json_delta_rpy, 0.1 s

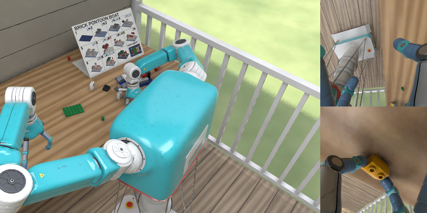R 314 -276 19, -17 7 -98, -37 -93 0, 33, tips 0 -22 123, 96 0 109, 0 24 123, -96 0 109. L 331 331 301, 1 0 -100, 87 49 0, 73, tips 0 43 123, 94 0 111, 0 -43 123, -93 0 111. Base. Camera -287 727 1134, 30 -66 -68, -86 -50 10

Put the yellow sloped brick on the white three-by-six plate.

{"right": {"grip": 0.20, "middle": {"middle_x": 0.0, "middle_y": 1.0, "middle_z": 0.1}}}
